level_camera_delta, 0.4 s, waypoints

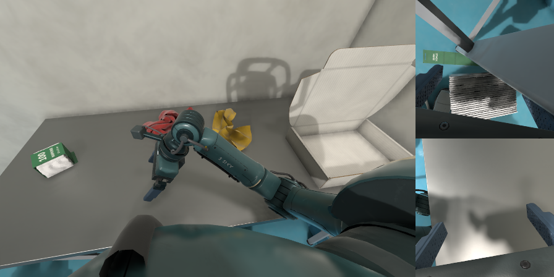R -158 414 250, -56 82 -8, -13 0 99, 110. L -232 797 112, 5 94 34, 83 -23 51, 110. Base. Camera 1315, 0 72 69, 100 0 0

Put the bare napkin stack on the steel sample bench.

R500500500 L500516506500500500500 B500500500
